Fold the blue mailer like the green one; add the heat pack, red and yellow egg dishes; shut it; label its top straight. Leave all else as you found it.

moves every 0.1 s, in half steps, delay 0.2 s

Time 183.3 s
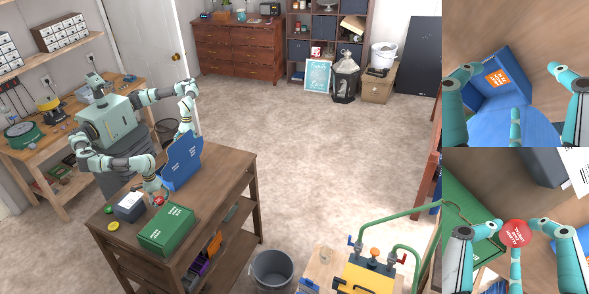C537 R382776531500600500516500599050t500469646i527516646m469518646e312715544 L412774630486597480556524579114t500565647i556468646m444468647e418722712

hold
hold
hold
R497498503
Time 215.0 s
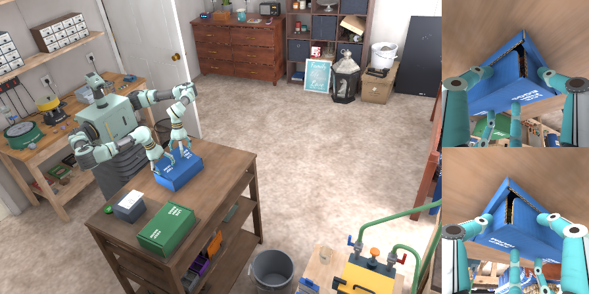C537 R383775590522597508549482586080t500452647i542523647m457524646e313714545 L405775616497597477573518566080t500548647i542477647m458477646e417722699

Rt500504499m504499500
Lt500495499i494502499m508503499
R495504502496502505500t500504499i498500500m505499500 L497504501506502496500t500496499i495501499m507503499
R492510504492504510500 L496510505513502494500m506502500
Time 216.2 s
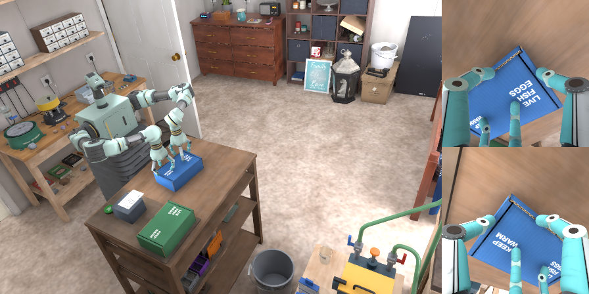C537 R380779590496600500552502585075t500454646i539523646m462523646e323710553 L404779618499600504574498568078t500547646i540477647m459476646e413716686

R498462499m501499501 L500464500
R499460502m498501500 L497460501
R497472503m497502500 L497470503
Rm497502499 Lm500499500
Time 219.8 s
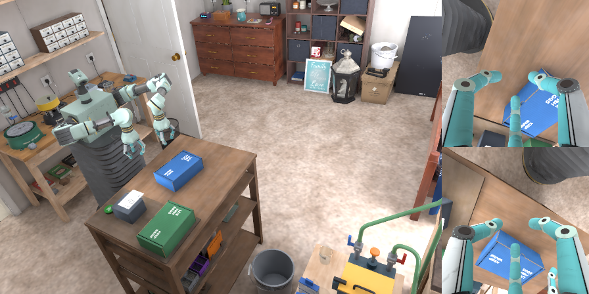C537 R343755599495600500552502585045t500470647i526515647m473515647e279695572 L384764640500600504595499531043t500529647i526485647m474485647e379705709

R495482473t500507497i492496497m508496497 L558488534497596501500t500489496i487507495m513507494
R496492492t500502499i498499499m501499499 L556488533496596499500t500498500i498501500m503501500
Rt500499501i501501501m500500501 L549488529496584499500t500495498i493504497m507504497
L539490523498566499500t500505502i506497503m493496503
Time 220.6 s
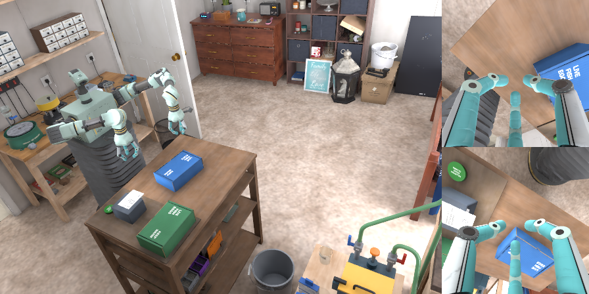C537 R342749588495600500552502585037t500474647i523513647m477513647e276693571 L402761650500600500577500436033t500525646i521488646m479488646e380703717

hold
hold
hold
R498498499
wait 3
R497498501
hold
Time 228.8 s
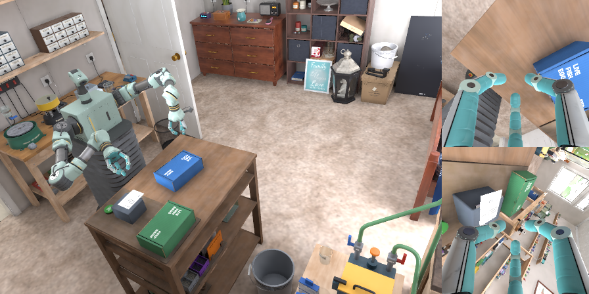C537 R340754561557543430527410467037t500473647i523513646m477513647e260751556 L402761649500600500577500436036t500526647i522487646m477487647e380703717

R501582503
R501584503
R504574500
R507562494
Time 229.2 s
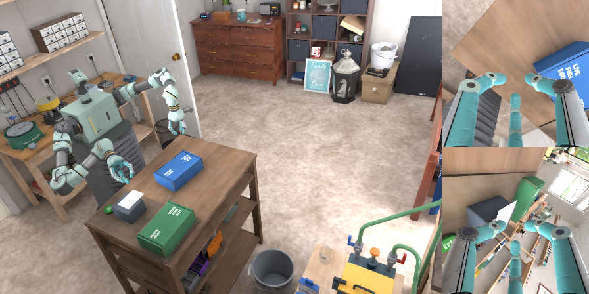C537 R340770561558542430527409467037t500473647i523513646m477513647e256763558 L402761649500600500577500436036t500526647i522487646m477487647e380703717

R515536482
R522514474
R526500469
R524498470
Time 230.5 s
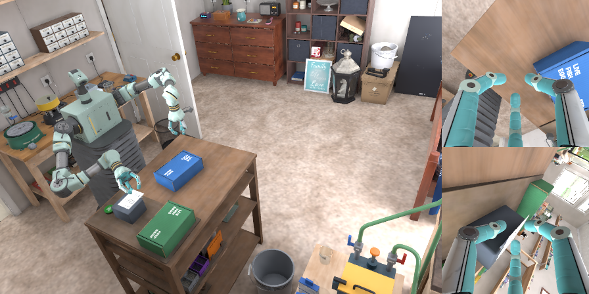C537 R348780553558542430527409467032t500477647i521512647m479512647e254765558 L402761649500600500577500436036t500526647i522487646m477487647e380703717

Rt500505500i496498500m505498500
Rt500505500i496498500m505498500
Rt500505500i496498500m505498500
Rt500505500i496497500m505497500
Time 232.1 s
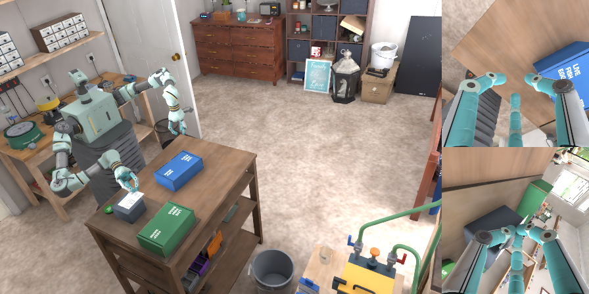C537 R348780553558542430526409468000t500493646i509505646m497506645e254765558 L402761649500600500577500436036t500526647i522487646m477487647e380703717

R497484501m512489491e504484495
R497474501e506484496
R497466503500500500500i484492490e506484496
R497462503t500510495i487493492m510491493e508484496
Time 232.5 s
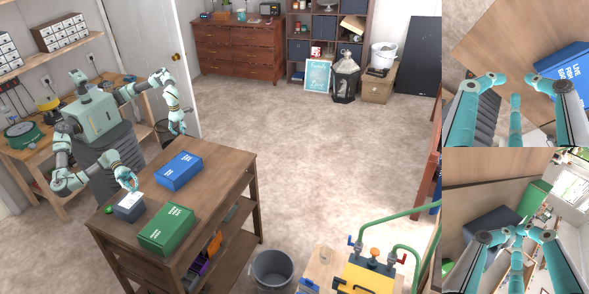C537 R348778553558542430527409468000t500493646i508504646m497505645e255763557 L402761649500600500577500436036t500526647i522487646m477487647e380703717

R498456506t500509496i489494493m508492494
R499444502t500508496i489495494
R499436502
R499436502
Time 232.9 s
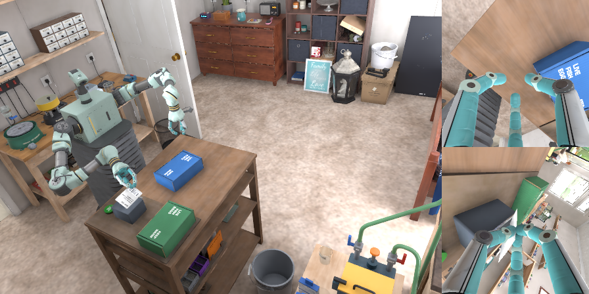C537 R347771553558542430527409467000t500493646i508504646m497505645e255761557 L402761649500600500577500436036t500526647i522487646m477487647e380703717

R499446504
R499466504
hold
hold
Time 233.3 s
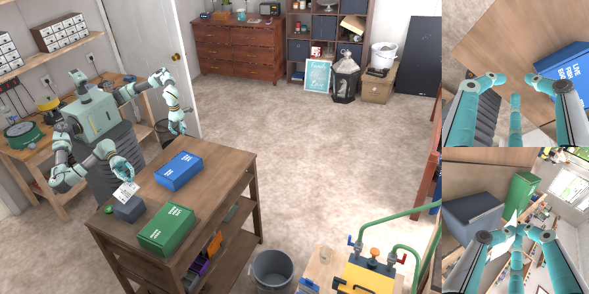C537 R347760553558542430527409467000t500493646i508504646m497505645e258755556 L402761649500600500577500436036t500526647i522487646m477487647e380703717

hold
hold
hold
B503500500
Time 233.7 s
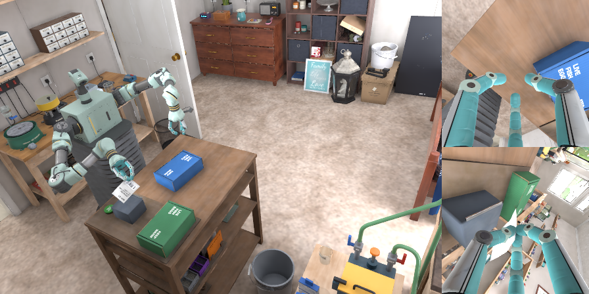C537 R347760553558542430527409467000t500493646i508504646m497505645e258755556 L402761649500600500577500436036t500526647i522487646m477487647e380703717

B510500500
B521500500
B532500500
B540500500
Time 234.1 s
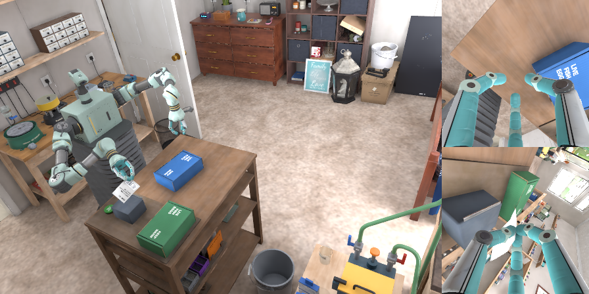C537 R350759551558542430526409468000t500493646i508504646m497505645e262755554 L405760648501600499577499436036t500526647i522487646m477487647e384703715

B545500500
B546500500
B544500500
B538499500
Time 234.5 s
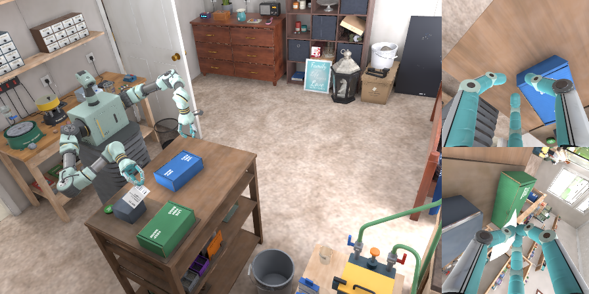C537 R367761540558543430527410467000t500493646i508504646m497505645e277755544 L422761636500600500577500436036t500526647i522487646m477487647e399703704

B530499500
B520500500
B509500500
L493496506500500500500
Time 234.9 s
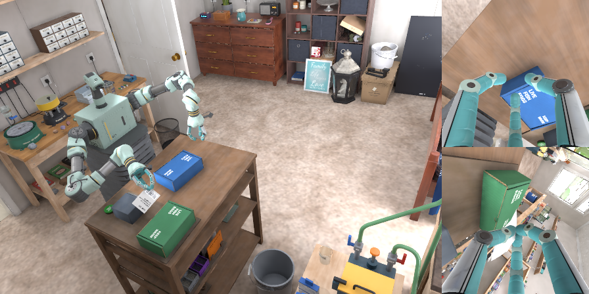C537 R377760533558543430527409467000t500493646i508504646m497505645e286755537 L432761629500600500577500436036t500526647i522487646m477487647e408702699

Rm508493494
hold
hold
Rm508492494
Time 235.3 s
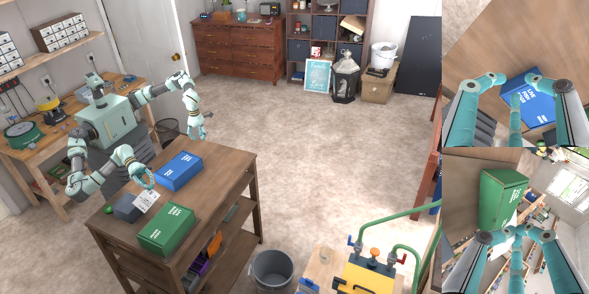C537 R377759533558542430527409468000t500493646i508504646m497506645e288755536 L431760630500600500577500436036t500526647i522487646m477487647e410702697

L502500501
hold
hold
hold
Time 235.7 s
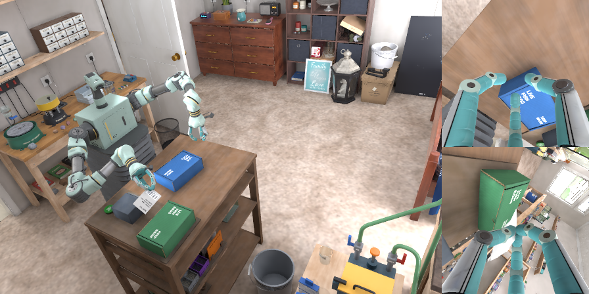C537 R378760533558542430527409467000t500493646i508504646m497505645e288755536 L433761629500600500577500436036t500526647i522487646m477487647e410703697

hold
hold
R500496517504492506500 L494500498
R502494535506482513500 L491500495
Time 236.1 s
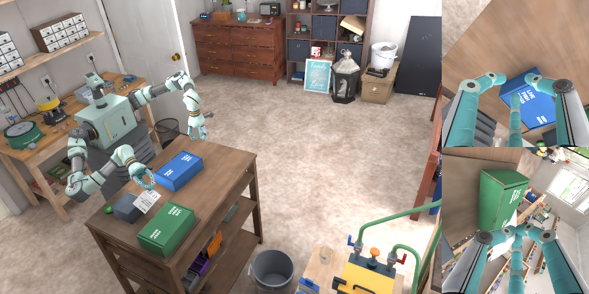C537 R378760533558542430527409467000t500493646i508504646m497505645e288755536 L432761629500600500577500436036t500526647i522487646m477487647e410703697

R502492552510472519500 L487500489
R505494562511464521500 L484502486
R505494568514460520500 L483502483
R507494569513456517500 L485502484
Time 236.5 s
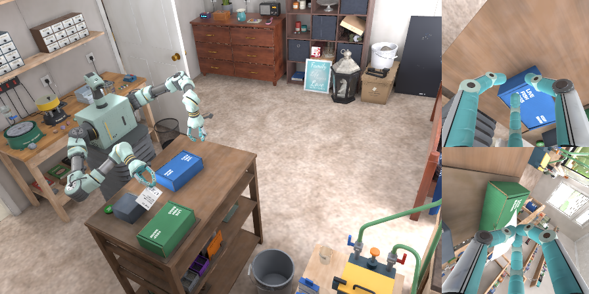C537 R379760541563552443541415468000t500493646i508504646m497505645e289751535 L431761627500600500577500436036t500526647i522487646m477487647e410703695

R507494569513456516500 L485502484
R507494569512454513500 L485502484
R507494569512454509500 L483502483
R507496567509452505500 L485502484
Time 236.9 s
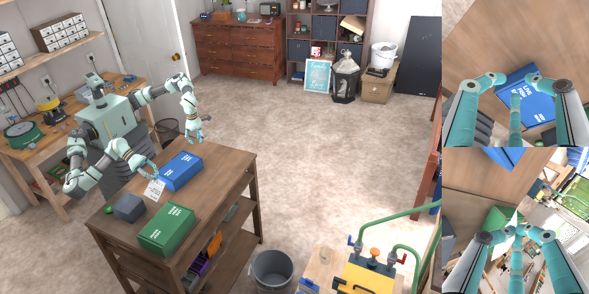C537 R380760553569562464557422474000t500493646i508504646m497505645e288749534 L428762624500600500577500436036t500526647i522487646m477487647e410703693

R507496567508452501500 L485502484
R507496567509452499500 L485502484
R507498569508452496500 L484502486
R507498569507452492500 L484502486
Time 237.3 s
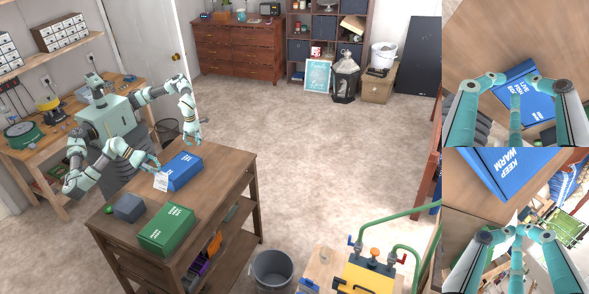C537 R382760568575566493565425490000t500493646i508504646m497505645e287750534 L425763620500600500577500436036t500526647i522487646m477487647e409704689

R507498569507454488500 L484502486
R507498569507454486500 L483502483
R507498569507456481500 L483504483
R507498567506456479500e509560521 L485504484
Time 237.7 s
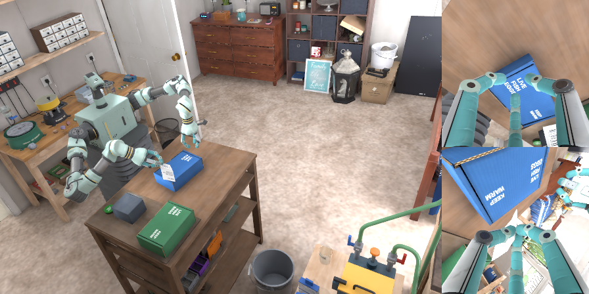C537 R383760579577562517562422504000t500493646i508504646m497505645e286755535 L423764617500600500577500436036t500526647i522487646m477487647e408704687

R509502567506460477500e513564524 L485502484
R513508564506466479500e517564528 L485500484
R516518555504476482500e517556528 L484502486
R518526545502486488500 L486502486
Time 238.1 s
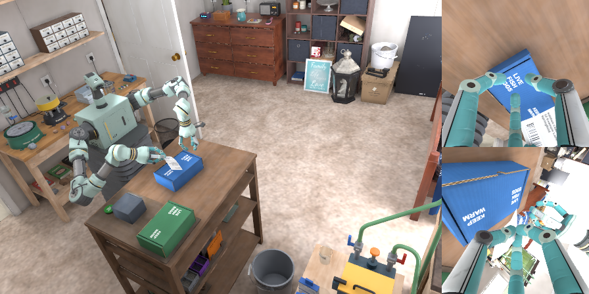C537 R385760592577550540548414516000t500493646i508504646m497505645e288765538 L420765613500600500577500436036t500526647i522487646m477487647e407705683

R517530536 L488502487
R516526527501498498500 L489500490
R509516516
L496498500
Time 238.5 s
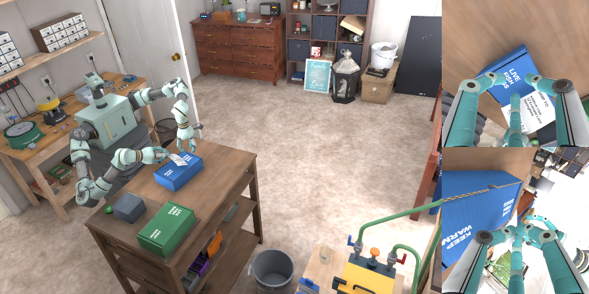C537 R389765601576544548540410518000t500493646i508504646m497505645e291775544 L417766610500600500577500436036t500526647i522487646m477487647e406705680

hold
hold
hold
hold
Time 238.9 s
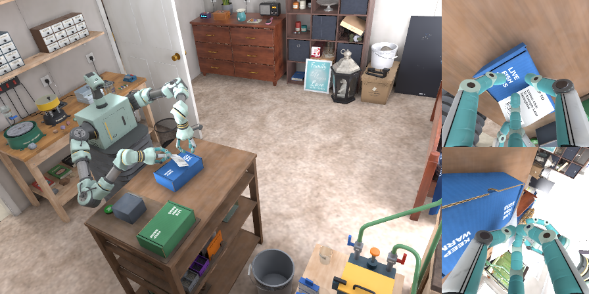C537 R389766602576544548540410518000t500493646i508504646m497505645e292776544 L417766609500600500577500436036t500526647i522487646m477487647e406705680

R500498500
L500498504
hold
hold
hold
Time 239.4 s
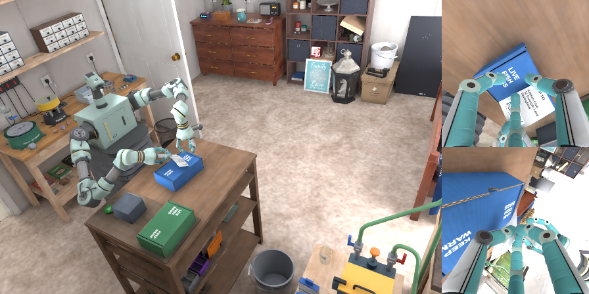C537 R390766601576544548540410518000t500493646i508504646m497505645e292776544 L417766610500600500577500436036t500526647i522487646m477487647e406705680

R499502502506500502500 L493500491497500497500
R499510502511502506500 L487502476496500494500
R498518499518504509500 L481506459495500492500
R498522499521504512500 L477506447493500491500
R498518499520502509500t500509495m507493495 L476508442489500490500
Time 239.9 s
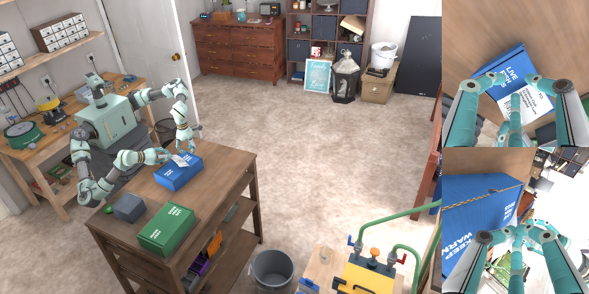C537 R390768601575544549542411514000t500493646i508504646m497505645e291777545 L416766607502600498577497436036t500526647i522487646m477487647e405706677

R499510502512502507500 L476508442489500490500
L480510450491500490500
R499498504502500501500 L483514460493500491500
L489520479
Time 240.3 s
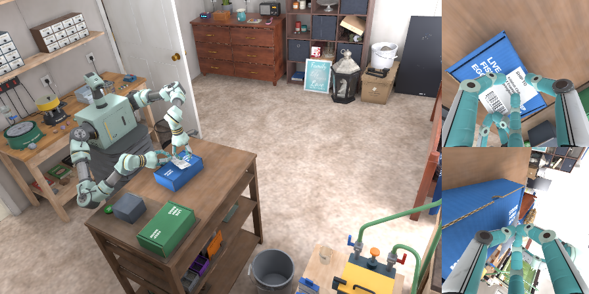C537 R390771601574542553548412503000t500493646i508504646m497506645e289779545 L412768595509599493576488436036t500526647i522487646m477487647e402708670

L495526492
L499528502
L499530504
L499526504
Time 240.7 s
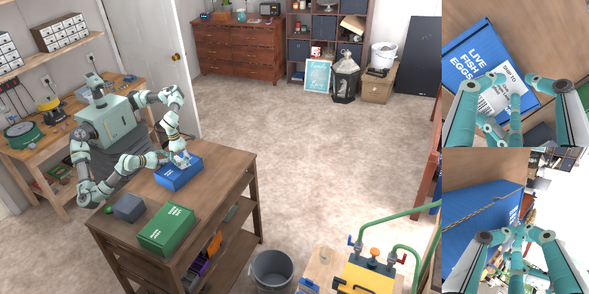C537 R389771601574542553548412503000t500493646i508504646m497506645e289779545 L411773591512599490576485437036t500526647i522487646m477487647e402711667

L499518504
L499510504
hold
Rm508492494
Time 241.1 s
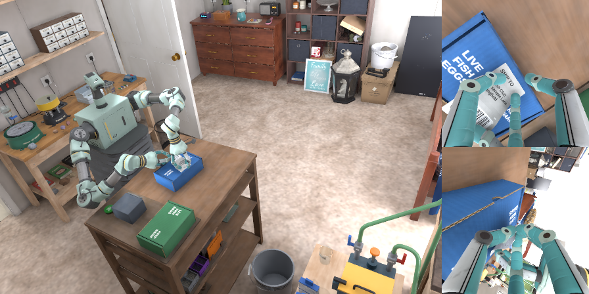C537 R389771601574542553548412503000t500493646i508504646m497506645e289779545 L411778591512599490576485437036t500526647i522487646m477487647e403713667

hold
hold
L499500502
L499502502
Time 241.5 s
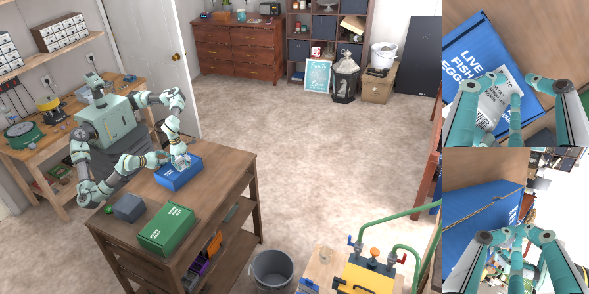C537 R389771601574542553548412503000t500493646i508505646m496505645e289779545 L411778591512599490576485437036t500526647i522487646m477487647e403713667

L499506502
L499510504m499500500
L500510504
Rt500510494i488493492m510492493 L500512504
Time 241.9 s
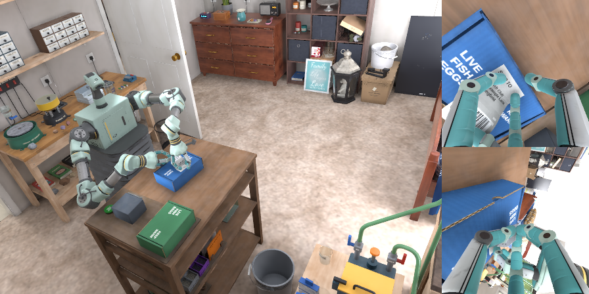C537 R390771601574542553548412503000t500493646i508505646m496505645e289779545 L411779591512599490576485437036t500526647i523487646m478487646e403714667

Rt500512493i487492491m511491491 Li501499501m498499501
Rt500513492i485491490m513490490
Li501498502
hold
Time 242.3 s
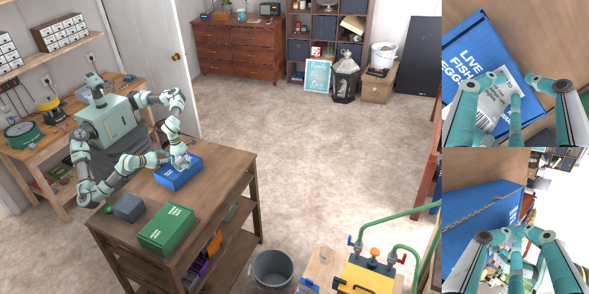C537 R389771601574542553548412503000t500493646i508505646m496505645e289779546 L410779591512599490576485437036t500526647i522488646m477487646e403714667

Li502498502
Rt500507497i492496496m507495496 Lm499499502
Rt500500501i499500500m501500500 Li502497502
Rt500498500i501501500m499501500 Li503497502
Rt500497499i502501499m498501499 Lm498498502
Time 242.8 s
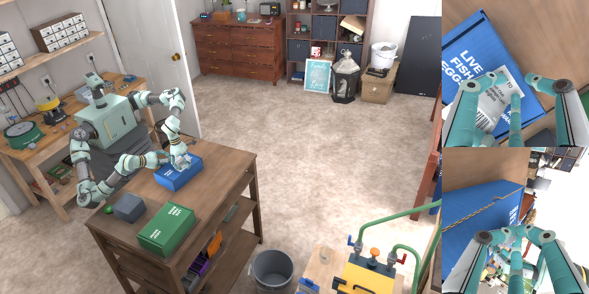C537 R389771601574542553548412503000t500493646i508505646m496505646e289779545 L411779591512599490576485437036t500526647i522488646m477487646e403714667

Rt500496499i503502499m497502499 L501512503
Rt500492499i507504500m492504500 Li503496502
Rt500488500i508505501m489504501
Rt500488500
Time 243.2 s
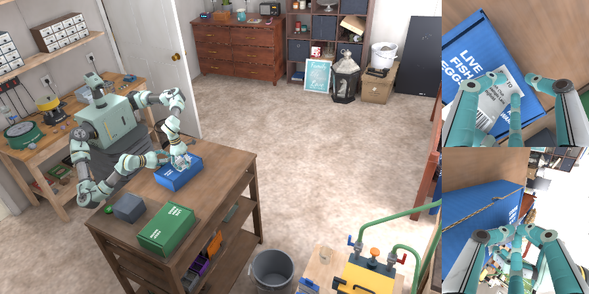C537 R389771601574542553548412503006t500488646i510506646m494507645e289779546 L410779591512599490576485437036t500526647i522488646m478487646e403714667

Rt500491500m493502501
Rt500495500
hold
Rt500501500 Li504496502m497497502
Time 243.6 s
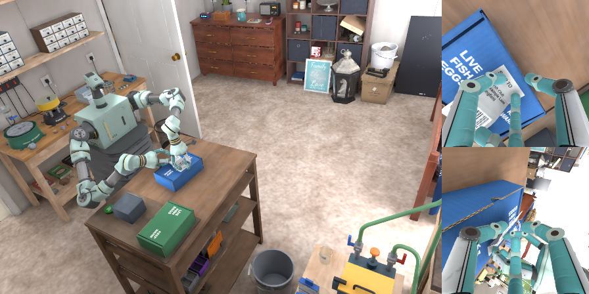C537 R389771601574542553548412503026t500476646i517510647m484510646e289779546 L411779591512599490576485437036t500526647i522487646m477487646e403714667

hold
Rt500503500
R494498504t500503500
R488498510 Li505497503
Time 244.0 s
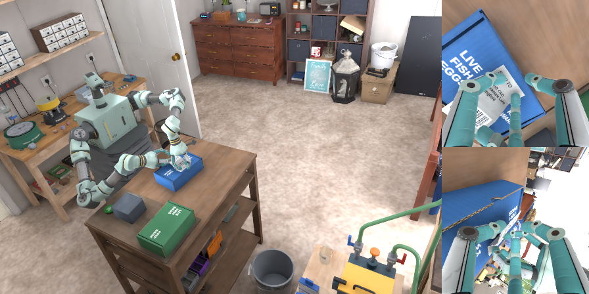C537 R389771601574542553548412503028t500475646i518510647m482511646e289779546 L411779591512599490576485437036t500526647i522487646m478487646e403714667

R482498515t500502500
R479498518t500503499
R473496520t500504499
R473494522t500504499
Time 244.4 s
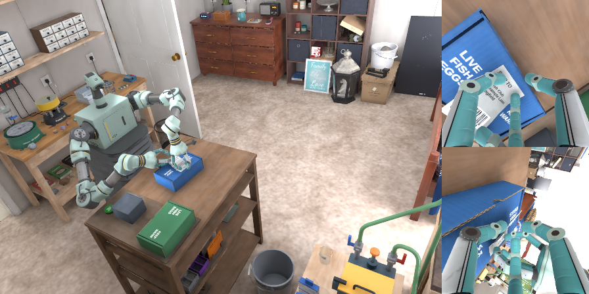C537 R388772602574542553548412503028t500476647i518510647m482511646e288779545 L411779591511599490576485437037t500526647i522486646m477486647e403714667

R470494517t500504499 Lm497501501
R471492510 Li506501502m497502501
R465490496 Li506501502
R459486478t500501499e459488485 Lm498500501
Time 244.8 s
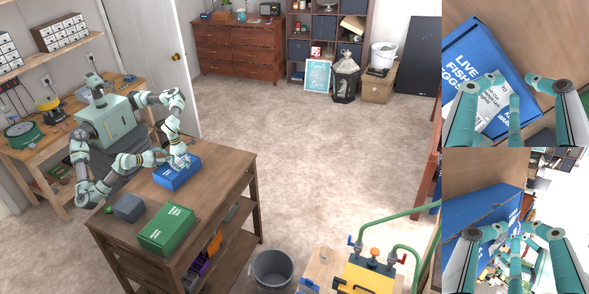C537 R383771605574542553547412503026t500479647i518510647m482511646e285780545 L410778591511599490576485437038t500526647i522486647m477486647e403714667

R458484470 Li506499502
R464486472
R477490481t500499500
hold
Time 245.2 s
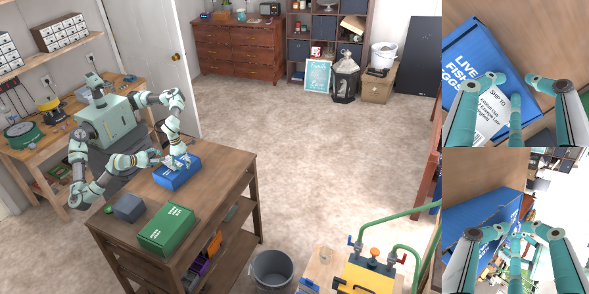C537 R376769601574542553548412503025t500481646i518510647m482511646e278778542 L410779591512599490576485437037t500527647i523487647m477487647e403714667

R498496499
Rt500499500
hold
Rt500499501 Li505498502
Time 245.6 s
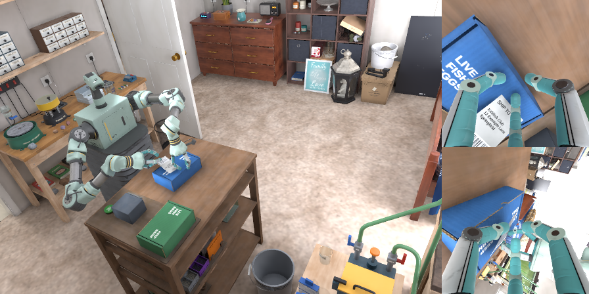C537 R373768599574542553548412503025t500480646i518510647m482511646e274776541 L410779591512599491576485437037t500527647i523487647m477487647e403714667

hold
R501500503
hold
R501500503
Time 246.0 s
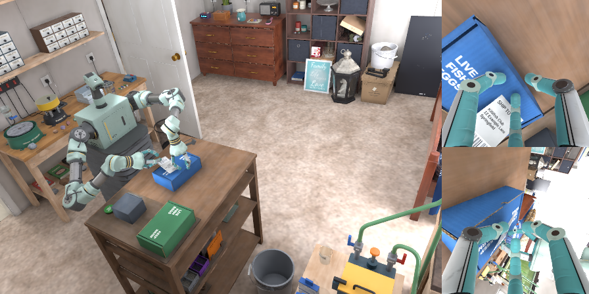C537 R373768599574542553548412503026t500479647i518510647m482511646e274776541 L410779591512599491576485437037t500527647i523487647m477487647e403714667

hold
hold
L503500503
L500488504
R501498503 L495472509498498499500i505498501m498499501
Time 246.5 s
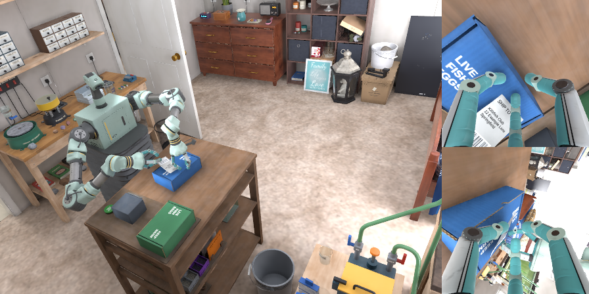C537 R374768598574542553548412503026t500479647i518510647m482511646e274776541 L410779591512599491576485436037t500527647i523487647m477487647e403714667

R500496504 L484460515498496499500i502499500m501500500
R505496508 L478458520498496499500i497501499m502500499
R514496514 L480466518500496500500i496501499
R524498515t500500499 L490482511500496500500i496501499
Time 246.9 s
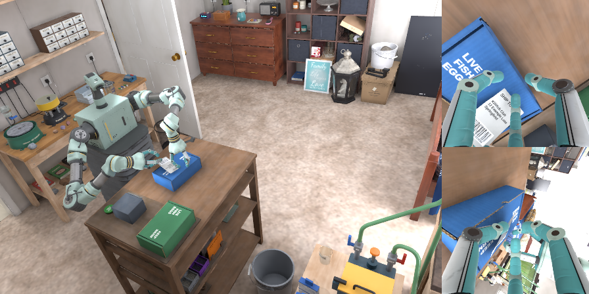C537 R374769598574542553548412503026t500479647i518510647m482511646e274776541 L409774592512599490577485438041t500527647i527485648m475486648e403711668

R532498518 L496492505
R534498519
R533496521
R527496519
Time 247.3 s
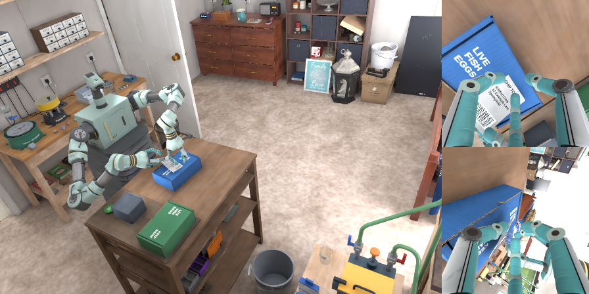C537 R380768601573542553548412503026t500479646i518510647m482511646e281777542 L407771593512599491578484439038t500527647i523486647m477486647e403708670

R520496514
R511498510t500500501
R504498506
hold
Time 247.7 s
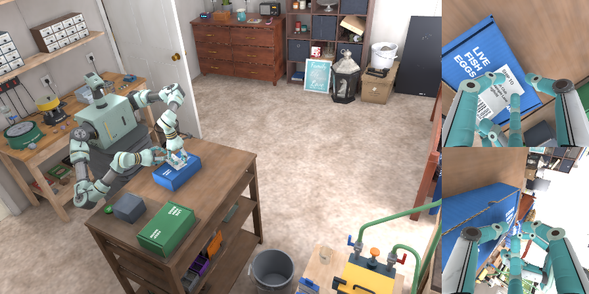C537 R384768604573542553548412503026t500479646i518510647m482511646e287777544 L407771593512599490578484439037t500527647i523486647m477486647e403708670

hold
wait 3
R497496503
hold
hold
